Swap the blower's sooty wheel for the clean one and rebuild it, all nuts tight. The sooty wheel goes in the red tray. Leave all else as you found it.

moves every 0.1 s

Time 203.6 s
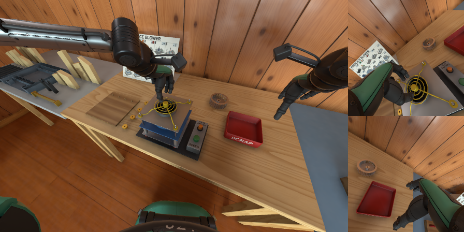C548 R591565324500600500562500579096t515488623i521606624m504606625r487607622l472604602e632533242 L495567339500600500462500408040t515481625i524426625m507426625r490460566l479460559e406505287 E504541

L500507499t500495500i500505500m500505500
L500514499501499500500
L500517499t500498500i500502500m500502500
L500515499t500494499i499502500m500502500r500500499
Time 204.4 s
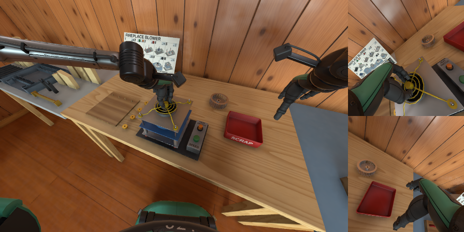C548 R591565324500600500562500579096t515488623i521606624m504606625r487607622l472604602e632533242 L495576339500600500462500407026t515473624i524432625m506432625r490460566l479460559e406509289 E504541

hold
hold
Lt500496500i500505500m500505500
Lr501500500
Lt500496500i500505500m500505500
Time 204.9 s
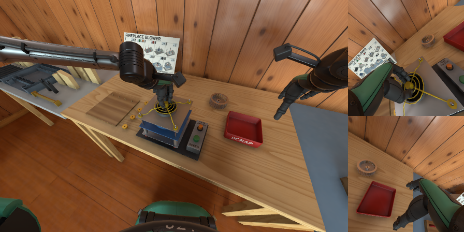C548 R591565324500600500562500579096t515488623i521606624m504606625r487607622l472604602e632533242 L495576339500600501462500407020t515471624i523436625m506436625r490460566l479460559e406509289 E504541

Lt500496500i500505500m500505500
Lt500496500i500505500m500505500
Lt500496500i500505500m500505500
Lt500497499i500502499m500502499
Lt501490497i499504498m500504497r500500498l500500498
Lt501485495i499507497m499506496r500500497
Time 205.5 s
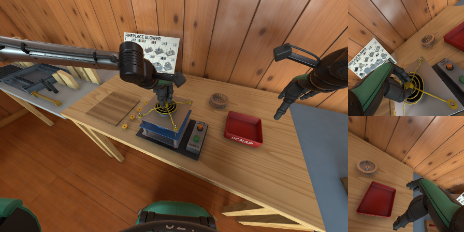C548 R591565324500600500562500579096t515488623i521606624m504606625r487607622l472604602e632533242 L495576339500600501462500407015t515469624i524439625m507439625r491460565l479460558e406509289 E504541

L500499499t501485495m499507497l501500497
L500496500t501485495i499508497m499508497r500500497
L500493500r500500497l501500498
L500491500l500500498
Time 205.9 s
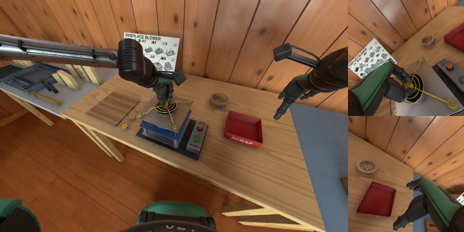C548 R591565324500600500562500579096t515488623i521606624m504606625r487607622l472604602e632533242 L495574339500600501462500407013t515468624i524440625m506440625r491460562l480460556e406508289 E504541

L500491499r500500497l500500498e499494497
L500491499e499494497
L500491500r499500497l500500498e500496498
L500491500e499497498
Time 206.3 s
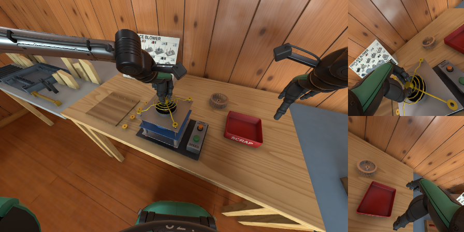C548 R591565324500600500562500579096t515488623i521606624m504606625r487607622l472604602e632533242 L495570339500600501462500407013t515468624i524440625m506440625r490460559l479460553e406506288 E504541

L500492500e499497498
L500495500i498508498r500499499l500499499
hold
L500499500
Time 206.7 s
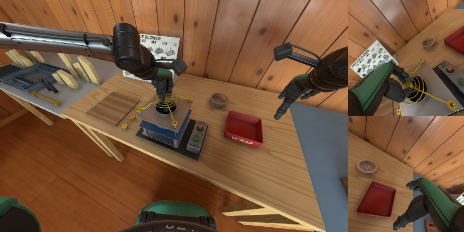C548 R591565324500600500562500579096t515488623i521606624m504606625r487607622l472604602e632533242 L495569339500600501462500407013t515468624i524439625m506440625r490460557l478459552e406505288 E504541

Lr500499499l500499499
L500498500
L499493500
L497487500r500498499
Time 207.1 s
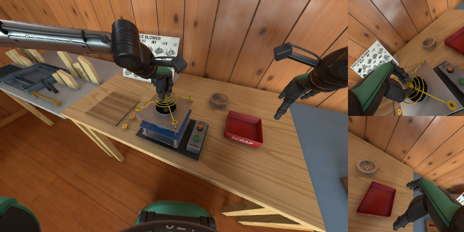C548 R591565324500600500562500579096t515488623i521606624m504606625r487607622l472604602e632533242 L494567339500600501462500407013t515468624i524439625m506440625r490459557l478458551e405505287 E504541

L490483504
L481481508
L469485513
L460490517e478507481
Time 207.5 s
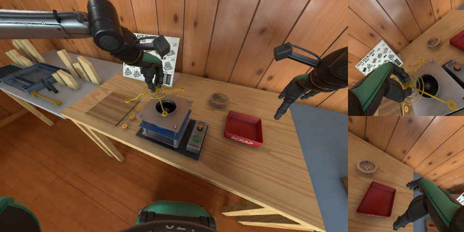C548 R591565324500600500562500579096t515488623i521606624m504606625r487607622l472604602e632533242 L487561342500600501462501407013t515468624i524439625m506440625r490457556l478458551e400506283 E504541

L454495520
L451497521
L450499521
L450499522
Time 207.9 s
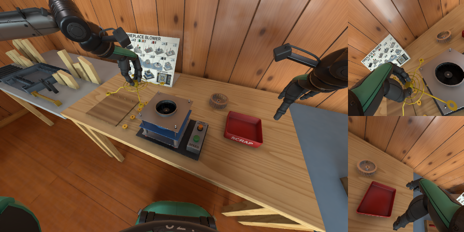C548 R591565324500600500562500579096t515488623i521606624m504606625r487607622l472604602e632533242 L464559353500600500462500407013t515468624i524439625m506440625r490457556l478458551e391512274 E504541

L449499522e488511486
L449500522e490508487
L450499522e492507489
L450500521e495507494
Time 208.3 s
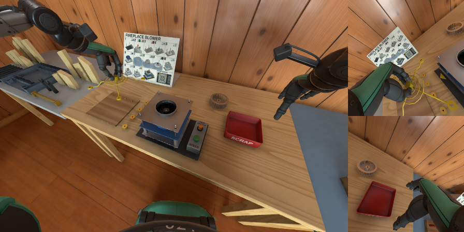C548 R591565324500600500562500579096t515488623i521606624m504606625r487607622l472604602e632533242 L442560362500600500462500407013t515468624i524439625m506440625r490457556l478458551e386516269 E504541

L449501522e497506497
L450504522
L454515520
L459526518
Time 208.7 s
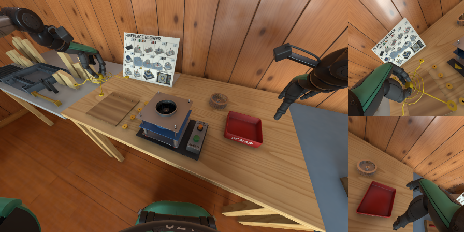C548 R591565324500600500562500579096t515488623i521606624m504606625r487607622l472604602e632533242 L421564371501600500462500408013t515468624i524439626m506440625r490457556l478458551e385519269 E504541

L468536514
L478541510
L488542505e501508505
L495540503
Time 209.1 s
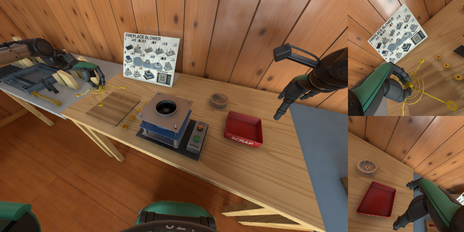C548 R591565324500600500562500579096t515488623i521606624m504606625r487607622l472604602e632533242 L412582375500600500462500408013t515468624i524439626m506440625r490457556l478458551e386524271 E504541

L498535501
L500532500t500486496i498509497m501506498
L500526500
L500521500
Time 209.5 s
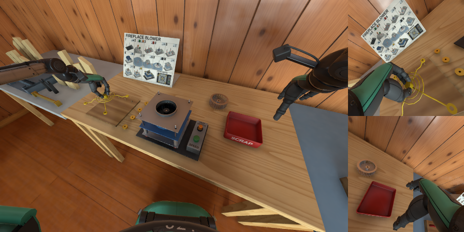C548 R591565324500600500562500579096t515488623i521606624m504606625r487607622l472604602e632533242 L412595375500600500462500407014t514468624i523440625m507439625r490457556l478458551e387528273 E504541

L500516500
L500511500
L500505499
hold
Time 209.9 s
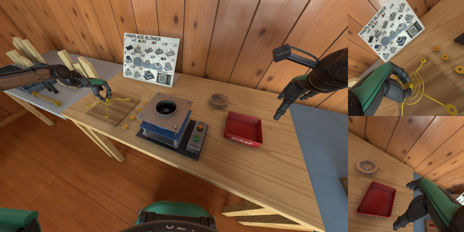C548 R591565324500600500562500579096t515488623i521606624m504606625r487607622l472604602e632533242 L412599375500600500462500407014t514468624i523440625m507439625r490457556l478458551e387529273 E504541

hold
L500500500
Re500506503 Le499505499
L501504497t503485495
L501510494
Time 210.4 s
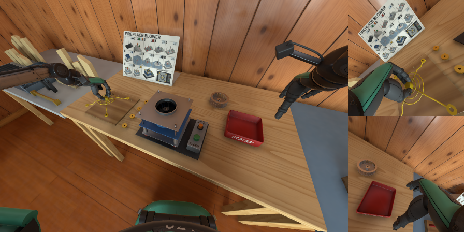C549 R591564324500600500562500579096t515488623i521606624m504606625r487607622l472604602e632533242 L412599373500600500462500407014t514468624i523440625m507439625r490457556l478458551e386529272 E504541

L501512495
L500517494
L500516496
L500514498
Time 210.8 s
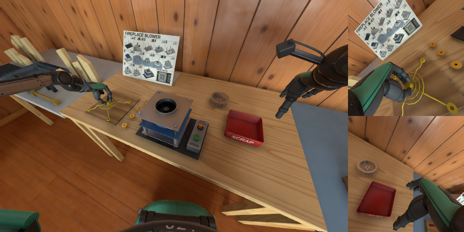C549 R591563324500600500562500579096t515488623i521606624m504606625r487607622l472604602e632533242 L412604372500600500462500407014t515468624i523440625m507439625r490457556l478458551e386531272 E504541

L501510500
L501506500
L500502500
hold
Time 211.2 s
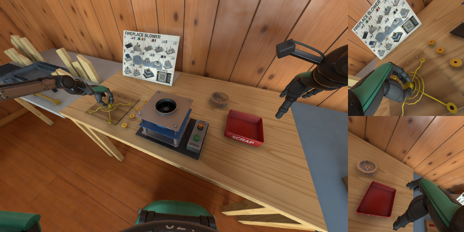C549 R591564324500600500562500579096t515488623i521606624m504606625r487607622l472604602e632533242 L412608372500600500462500407014t515468624i523440625m507439625r490457556l478458551e386532272 E504541

hold
L500500500
L500501500
L500502500
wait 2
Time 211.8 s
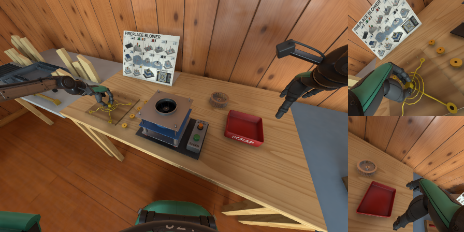C549 R591564324500600500562500579096t515488623i521606624m504606625r487607622l472604602e632533242 L412609372500600501462501407014t515468624i523440625m507440625r490457556l478458551e386532272 E504541

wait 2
Ri501500500r500492501l500499501
Ri502500500m501500500r500462496l502480507
Ri502500500m502500500r502437471l505448498
Rr502447450l507438471
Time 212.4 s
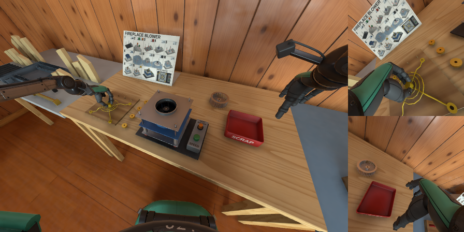C549 R591564324500600500562500579096t515488623i523605624m505606625r487566616l474580609e632533242 L412609372500600501462501407014t515468624i523440625m507440625r490457556l478458551e386532272 E504541

Rr502474451l505459452
Rr501495473l502487464
Rl500501485
Rl501500498
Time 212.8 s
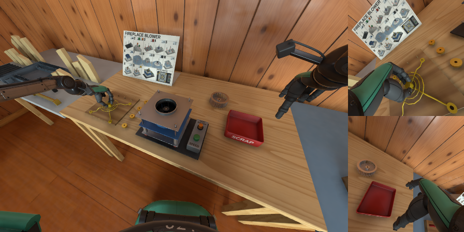C549 R591564324500600500562500579096t515488623i523606624m506606625r490540568l478539564e632533242 L412609372500600501462501407014t515468624i523440625m507440625r490457556l478458551e386532272 E504541

R496500501r500500498l501500498 Lt501492498i499504499m500504499
R490500502500499500500l500501497 L500500500499499501500t500501500i500501500m500501500
R482499503r500501499l500501497 Li500499500m500499500
R475499504500498500500l500500498 L500500500500500500500t500501500i500498500m500498500
